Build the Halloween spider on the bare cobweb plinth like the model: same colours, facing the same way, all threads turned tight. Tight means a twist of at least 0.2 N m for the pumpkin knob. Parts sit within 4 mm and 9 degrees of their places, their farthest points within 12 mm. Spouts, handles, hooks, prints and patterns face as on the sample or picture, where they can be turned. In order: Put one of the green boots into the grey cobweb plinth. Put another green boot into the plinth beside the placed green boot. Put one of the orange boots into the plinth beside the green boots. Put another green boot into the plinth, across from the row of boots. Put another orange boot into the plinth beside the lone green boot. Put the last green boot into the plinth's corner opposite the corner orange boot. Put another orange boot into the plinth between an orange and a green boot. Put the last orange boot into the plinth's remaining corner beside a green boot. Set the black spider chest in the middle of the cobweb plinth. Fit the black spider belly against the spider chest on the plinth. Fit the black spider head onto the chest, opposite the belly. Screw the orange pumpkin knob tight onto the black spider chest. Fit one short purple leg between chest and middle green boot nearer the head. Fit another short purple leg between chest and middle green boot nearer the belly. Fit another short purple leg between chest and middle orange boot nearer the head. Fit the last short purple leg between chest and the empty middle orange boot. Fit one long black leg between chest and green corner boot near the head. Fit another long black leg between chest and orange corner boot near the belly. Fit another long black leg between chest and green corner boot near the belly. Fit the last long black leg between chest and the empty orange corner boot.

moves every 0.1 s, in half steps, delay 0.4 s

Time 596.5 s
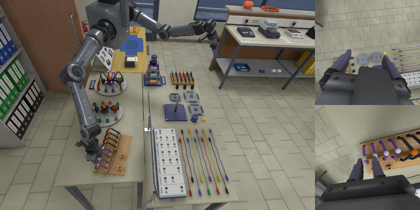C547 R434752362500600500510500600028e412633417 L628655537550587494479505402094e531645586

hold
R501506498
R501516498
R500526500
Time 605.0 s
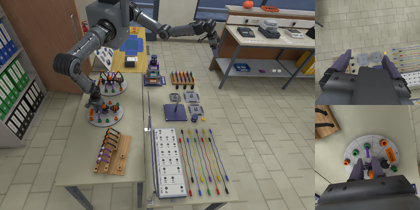C547 R413752461500600500403500525028e409620417 L628655538550587494479505402094e531645586

R527492387500550500500
R527496387500550500500
R528498385500548500500
R528498385500550500500
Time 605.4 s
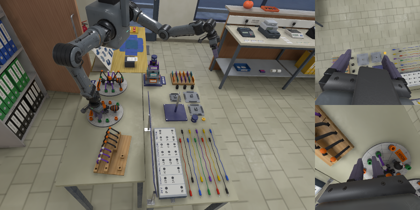C547 R417748440500600500416500554028e413607417 L628655537550587494479505402094e531645586

R528500385500550500500
R527504387500548500500
R527506387498548499500
R526508390498548499500
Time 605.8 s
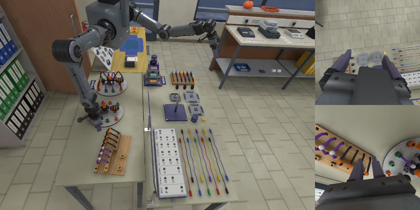C547 R424747414500600500442500581028e414602418 L628655537550587494479505402094e531645586

R524512396499544502500
R520516412499538502500
R515518433498530499500
R510520459498518499500
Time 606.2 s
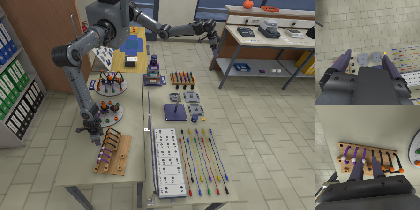C547 R430748389500600500476500597028e412608417 L628655537550587494479505402094e531645586

R505518480500510500500
R503510492
R499504496497502501500
R499500497
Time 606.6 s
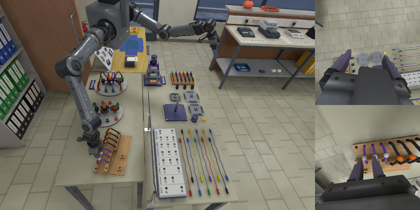C547 R434751371500600500503500600028e411623417 L628655537550587494479505402094e531645586

hold
hold
R500508500
R502516501
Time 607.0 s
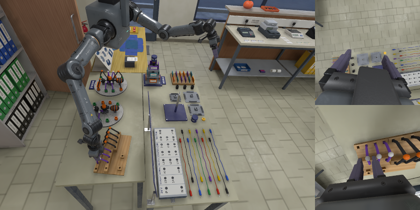C547 R434753370500600500507500600028e411629417 L628655537550587494479505402094e531645586

R504526501
R504534499
R502530501500498500500
R500520500
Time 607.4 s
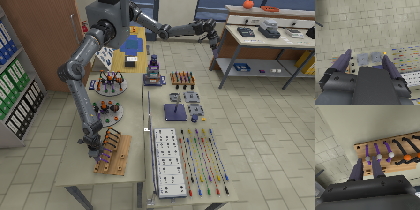C547 R434754370500600500507500600028e411629417 L628655537550587494479505402094e531645586

R499508497500500500500
hold
hold
R500500500500500500472
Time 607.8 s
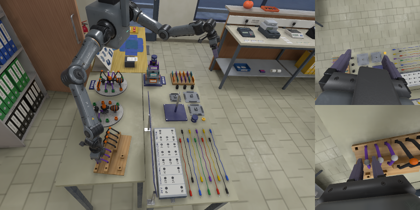C547 R435761370500600500506500600028e412637418 L628655537550587494479505402094e531645586

hold
hold
hold
hold
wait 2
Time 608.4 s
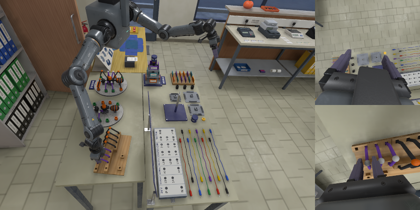C547 R435761370500600500506500600027e412638418 L628655537550587494479505402094e531645586

hold
R500490500
R500480500
R500472500
R500466500500498500500
R499460504500492500500
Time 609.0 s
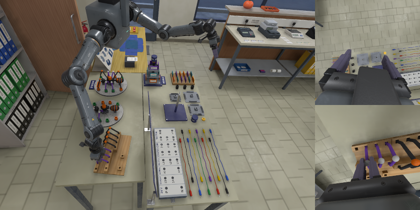C547 R435761370500600500506500600015e412638418 L628655537550587494479505402094e531645586

R499456510500484500500
R496450528500472500500
R495444549500462500500
R493446569502454501500
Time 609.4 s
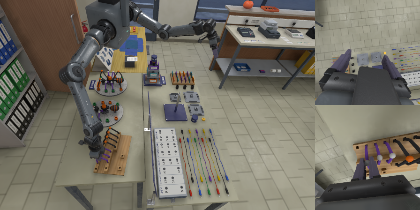C547 R435756370500600500505500600015e411631417 L628655537550587494479505402094e531645586

R490454583503450499500
R488464593503448499500
R487470597502446501500
R488478600502446501500
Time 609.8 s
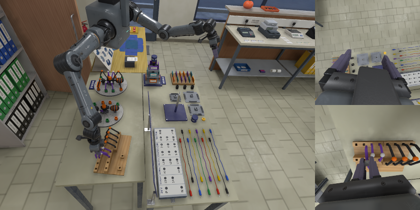C547 R434744376500600499485501599015e412613417 L628655537550587494479505402094e531645586

R488486600500448500500
R488492600500448500500
R488496600502446501500
R488502600502446501500
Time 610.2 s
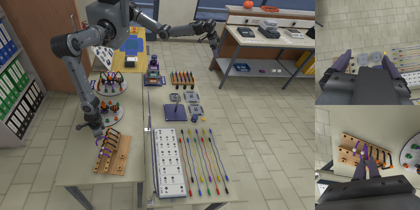C547 R431735396500600500447500585015e414595420 L628655537550587494479505402094e531645586

R488508600501448498500
R488516600500448500500
R489522598500446500500
R489528598502446501500
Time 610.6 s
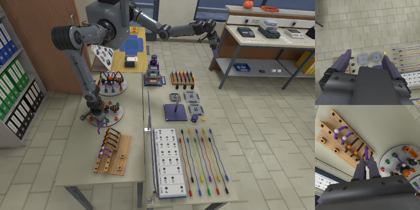C547 R429733418499600500417500556015e417589422 L628655537550587494479505402094e531645586

R488534593502448501500
R489542585500450500500
R491546573500452500500
R493546555500460500500
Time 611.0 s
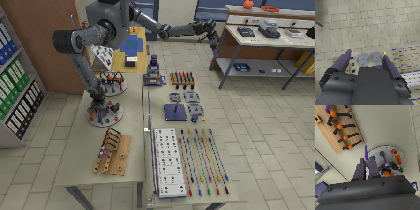C547 R426736441500600500402500518015e417594420 L628655537550587494479505402094e531645586

R496542535500470500500
R498534518500480500500
R500524506500488500500
hold
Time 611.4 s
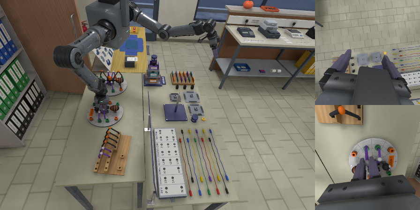C547 R424745460499600500402500479015e413611417 L628655537550587494479505402094e531645586

R500502500
hold
hold
hold
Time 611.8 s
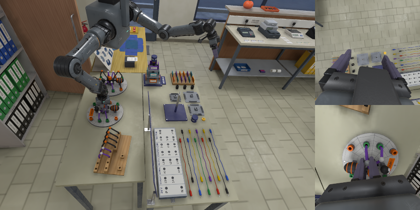C547 R424753465500600500407500463015e409623417 L628655537550587494479505402094e531645586

R500504500500498500500
R498506499
R500508500
R500510500
R500510500
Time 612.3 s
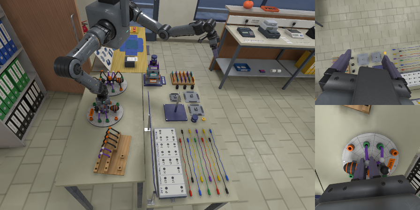C547 R424753465500600500407500463015e409623417 L628655537550587494479505402094e531645586

R501510498
R501510498
R500510500
R499510502
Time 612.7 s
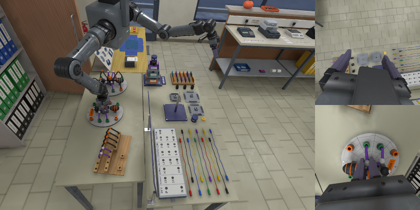C547 R423755465500600500408500462015e409625417 L628655537550587494479505402094e531645586

R500512500
R501514498
R501514498
R500514500
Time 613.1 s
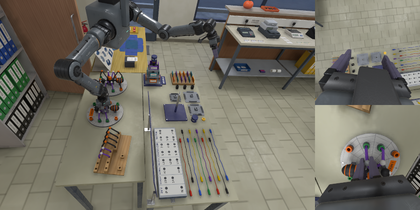C547 R424757465500600500408500462015e408627417 L628655537550587494479505402094e531645586

R500514500
R500514500
R499518502
hold
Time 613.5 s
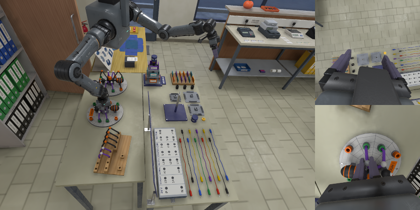C547 R423759465500600500408500462015e407629418 L628655537550587494479505402094e531645586

hold
hold
R499508502500500500513
R499502502
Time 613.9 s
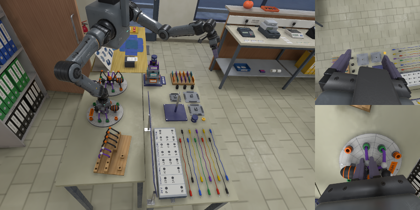C547 R424760465500600500408500462015e407630418 L628655537550587494479505402094e531645586

R499500502
hold
hold
hold
hold
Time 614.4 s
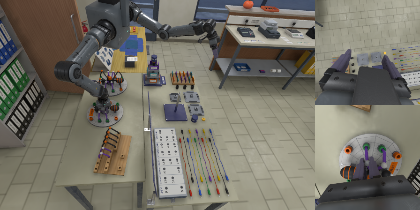C547 R424760465500600500408500462015e407630418 L628655537550587494479505402094e531645586

R501496498 L500496500
R501482498e500482500 L500484500e500484500
R500466500e500466500 L500466500e500466500
R500456500e500456500 L500454500e500456500
R502450501e503450499 L500450500e501452498
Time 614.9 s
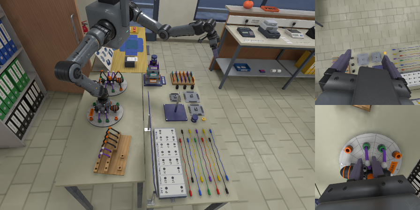C547 R423760465500600500408500462028e407630418 L628655537550587494479505402094e531645586

R500452500e503452499 L500452500e501454498
R500460500e500458500 L500460500e500460500
R500466500e497466501 L500468500e499464502
R500478500e495478502 L500480500e499472502
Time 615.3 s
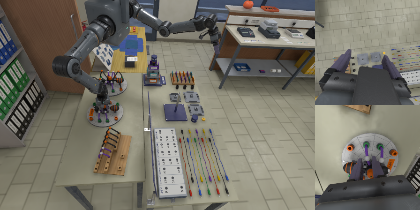C547 R423752465500600500408500462028e407623418 L628647538550587494479505402094e532638586

hold
hold
hold
hold
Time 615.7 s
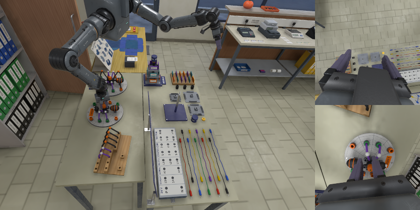C547 R424743465500600500408500462028e407613418 L628638537550587494479505402094e532629586

R500500500
R501496498500498500500
R501488490500496500500
R504482472500490500500
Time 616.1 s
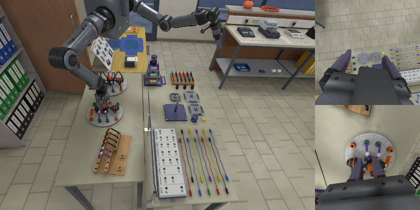C547 R423743465500600500408500462028e407612418 L628638537550587494479505402094e531628586

R507482450500480500500
R510488423500472500500
R514496399500464500500
R514502386500458500500
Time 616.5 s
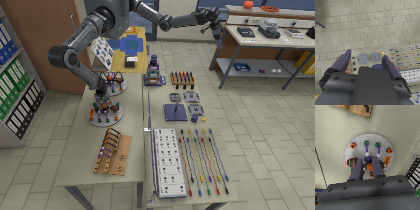C547 R424741463500600500409500459028e408610418 L628638537550587494479505402094e531628586

R516506381500456500500
R515510378500456500500
R517514379500456500500
R516516381500456500500
